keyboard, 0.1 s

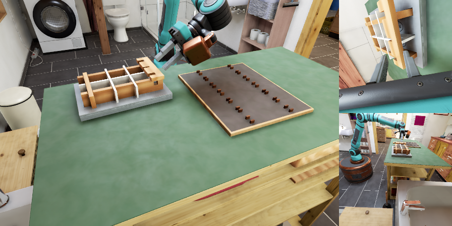R -22 291 641, -75 58 -33, 53 81 24, 34. Base. Camera 1253, 0 62 79, 100 0 0

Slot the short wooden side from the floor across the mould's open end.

> a1 f2
